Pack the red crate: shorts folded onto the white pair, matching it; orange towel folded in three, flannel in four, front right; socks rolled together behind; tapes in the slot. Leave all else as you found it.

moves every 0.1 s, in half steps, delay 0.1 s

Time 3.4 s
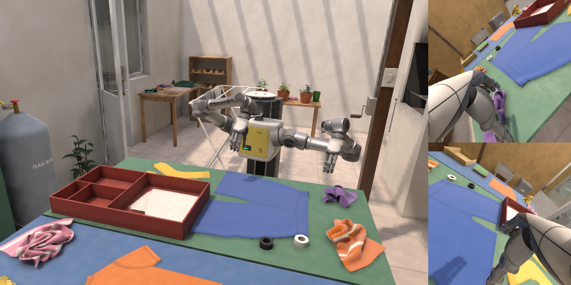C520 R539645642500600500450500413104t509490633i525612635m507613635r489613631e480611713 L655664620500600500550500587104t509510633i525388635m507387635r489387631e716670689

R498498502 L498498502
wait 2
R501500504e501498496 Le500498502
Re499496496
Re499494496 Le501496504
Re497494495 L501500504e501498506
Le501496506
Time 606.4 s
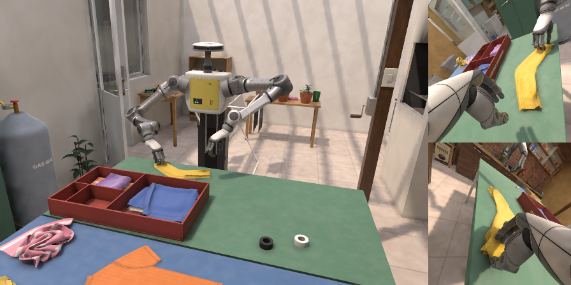C520 R414694693506600494570492429038t514524634i525578635m506578635r489579631e356645792 L504661650500600500589500546031t515473634i525426635m506425635r489425631e598567689

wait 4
R500502502
hold
R500502502
hold
hold
Rt500499501
hold
hold
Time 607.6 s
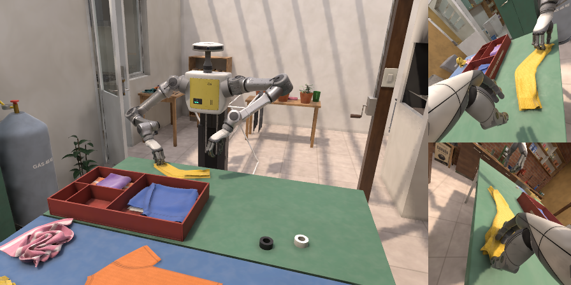C520 R414694693506600494570492429038t514524635i525578635m506578635r489579631e356645792 L504661650500600500589500546031t515473634i525426635m506425635r489425631e598567689

hold
Rt500501500m500499500
Rt501505500i500496500m500496500r500496500
Rt501506500i500495500m500495500r500495500
Rt501506500i500495500m500495500r500495500
Rt501505500i500495500m500495500r500495500
Rt501505500i500495500m500495500r500495500
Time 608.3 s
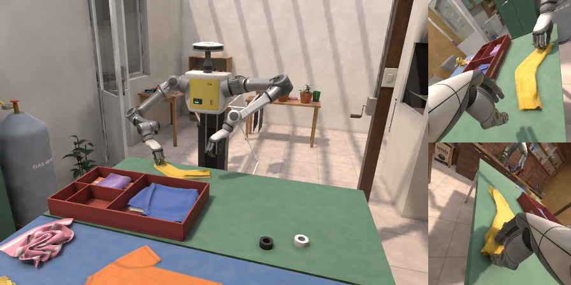C520 R414694693506600494570492429026t515531635i525572636m506572636r489573631e356645792 L504661650500600500589500546031t515473634i525426635m506425635r489425631e598567689

Rt501505500i500494500m500495500r500495500
R500504502t501505500i499494500m500494500r500495500
Rt501505500i499494500m500494500r500495500
Rt501505500i500494500m500494500r500495500
Rt501505500i500494500m500494500r500495500
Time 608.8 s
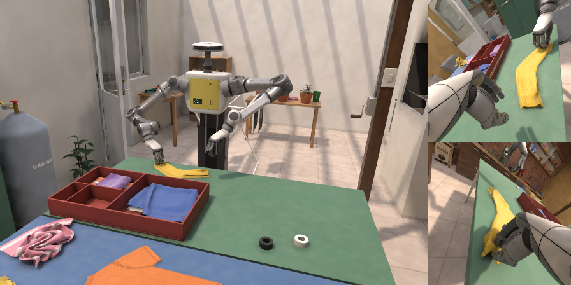C520 R414694693506600493570491429010t516538635i525564636m506564636r489564631e356646792 L504660650500600500589500546031t515473634i525426635m506425635r489425631e598567689

Rt501505500i500493500m500494500r500495500
Rt501505500i500493500m500494500r500495500
Rt501505500i500492499m500494499r500495500
Rt501507499i500492498m500493499r500494500
Rt501505499i499495499m500497499r500494500
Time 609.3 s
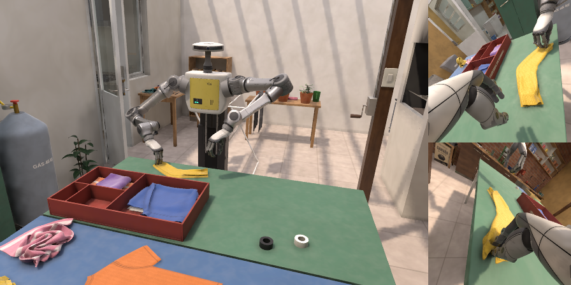C520 R415694692506600493570491429000t517541636i526556636m507558637r489556632e356646792 L504661650500600500589500546031t515473634i525426635m506425635r489425631e598567689

Rt502518494i497489496m499493497r500495500
R498504502t504531487i495482493m499490495
Rt505539481i494478490m499487493
Rt505539481
Rt505538481
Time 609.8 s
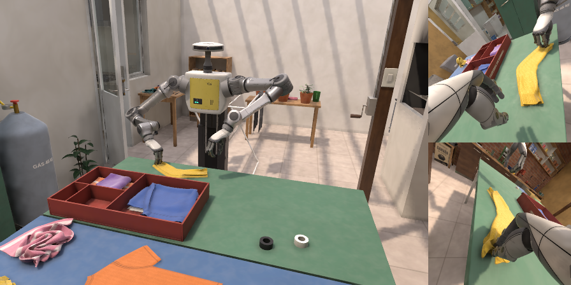C520 R414694693506600493570491429000t517542635i524555636m506555635r489551632e356646792 L504661650500600500589500546031t515473634i525426635m506425635r489425631e598567689

Rt505538482
Rt505538482
Rt505538482
Rt505537482
R500498502t505537482
R500496502t505537482
R500494502503500503500t505537482
R502486500507500505500t505537482
R504478499510498508500t505537482
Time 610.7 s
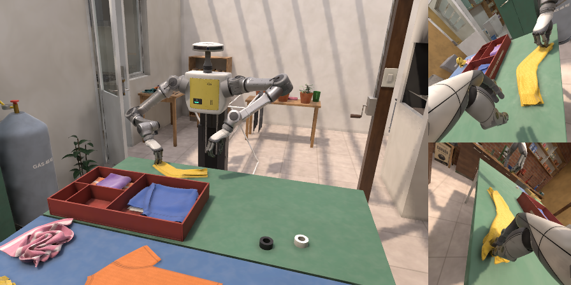C520 R414693693504600495570493429000t517542635i525554636m506555635r489551632e355645790 L504661650500600500589500546031t515473634i525426635m506425635r489425631e598567689

R504474499513500512500t505537482
R505472497513500514500t505537482
R507474494516500515500t505537482
R509480492518500517500t505537482
R510486490518500519500t505537482
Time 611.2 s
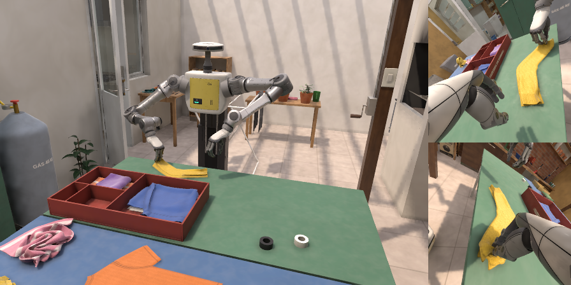C520 R415687692493599508570510429000t517542635i525554636m506555635r489551632e355640778 L504661650500600500589500546031t515473634i525426635m506425635r489425631e598567689

R512488489518500519500t505537482
R512490489518500519500t505537482
R512494491516500517500t505537482
R510496492513500514500t505537482
R509496494510500508500t505537482
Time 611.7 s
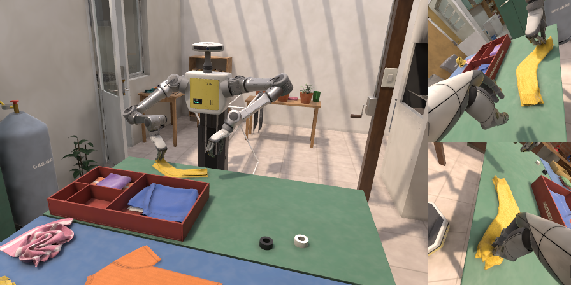C520 R418685689477594523566533432000t517543635i525554636m506555635r489551632e360637762 L504661650500600500589500546031t515473634i525426635m506425635r489425631e598567689

R505498497505500505500t505537482
Rt505537482
Rt505537482
Rt505537482
Rt505537482
R500498502502500502500t505537482
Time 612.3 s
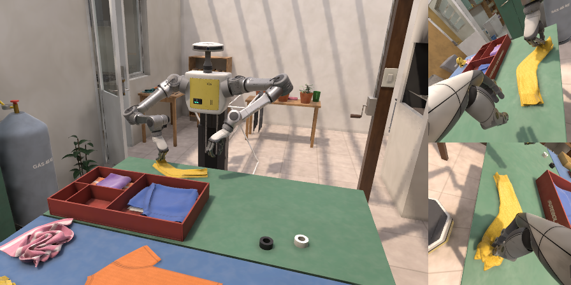C520 R419685688474593527565537434000t517543635i525554636m506555635r489551632e361636760 L504661650500600500589500546031t515473634i525426635m506425635r489425631e599567689

R502498500505500505500t505537482
R505500497508500509500t505537482
R509502494511498512500t505537482
R510502492514498516500t505537482
R512502487516500517500t505536482
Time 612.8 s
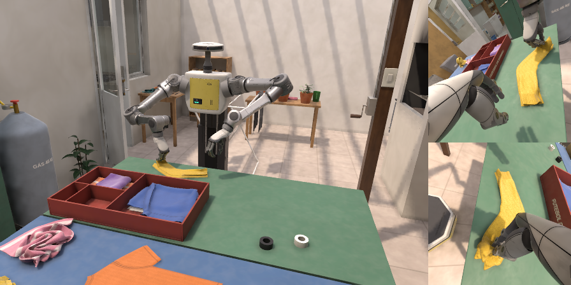C520 R420685688467588533562547437000t517543635i525554636m506555635r489551632e365634752 L504661650500600500589500546031t515473634i525426635m506425635r489425631e598567689

R514504487518500517500t505536482
R514506487518500517500t505536482
R514508487516500517500t505536482
R516512486514500517500t505536482
R516514486514500516500t505536482
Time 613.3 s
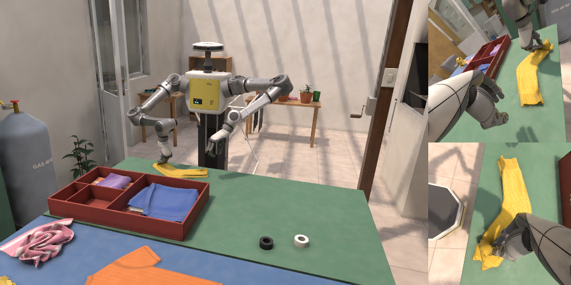C520 R423687684454576547553565446000t517543635i525554636m506555635r489551632e376632738 L504661650500600500589500546031t515473634i525426635m506425635r489425631e599567689

R514514489511500512500t505536482
R510510492508500509500t505536482
R507508496505500505500t505536482
R503504497t505536482
R502500500500498502500t505536482
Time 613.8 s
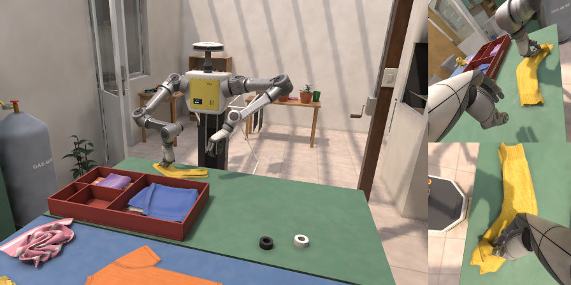C520 R426690681448567553547574452000t517543635i525554636m506555635r489551632e383632733 L504661649500600500589500546031t515473634i525426635m506425635r489425631e599567689

R498498502t505536482
Rt505536482
Rt505536482
Rt505536482
Rt505536482i494480490m499490495
Rt503526488i496487494m500494497r500503500
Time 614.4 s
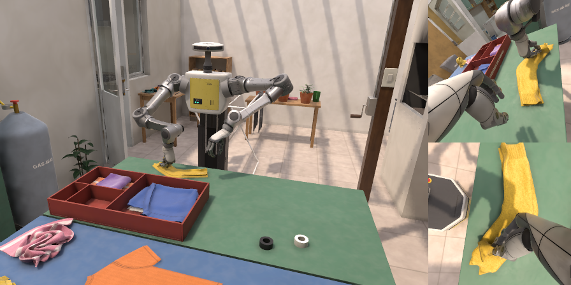C520 R426690681447566553547575453000t517543635i526554636m506555635r489551632e384632732 L504661650500600500589500546031t515473634i525426635m506425635r489425631e599567689

Rt501512496i498496498m500498499r500504500
R500496502498502498500t500498499i499505499m501505500r500508500
Rt500500499i501501499m500502500r500504500
R498496502t500497500i500503499m500505501r500505500
R498496502
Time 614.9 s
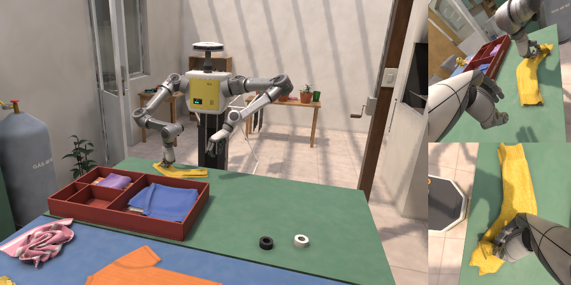C520 R426690681448567553547574452000t517542634i525559635m506558635r489559631e383632733 L504661650500600500589500546031t515473634i525426635m506425635r489425631e599567689

Rt499494500i500506500m500506500r500506500
Rt499493500i500507500m500507500r500507500
Rm500505500
hold
hold
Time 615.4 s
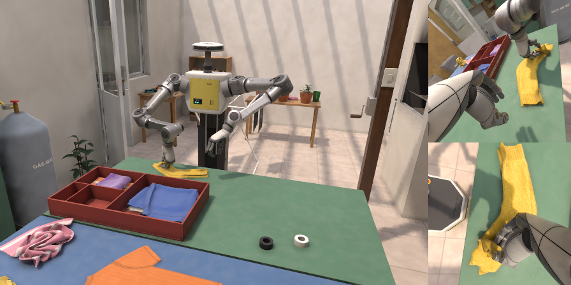C520 R426689681448567553547574452016t516534634i525567635m506566636r489567631e383631733 L504661650500600500589500546031t515473634i525426635m506425635r489425631e599567689

hold
R500496500
R503496497m500501500r500501500
R507496494
R509494494498500498500t500499500i500501501m500501500r500501500
R509492492m500501500r500501500
R510492490498500498500t500499500i500501500r500501500
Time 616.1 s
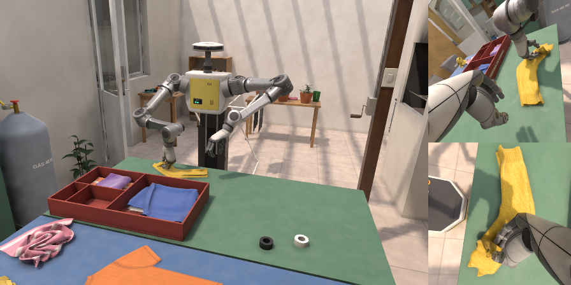C520 R427688679449568552547573451018t516534634i525568636m506567636r489568632e385631731 L504661649500600500589500546031t515473634i525426635m506425635r489425631e599567689

R510494490t500499500
R510494492498500498500
R507494494
R503496497500500498500
R502498500500500498500
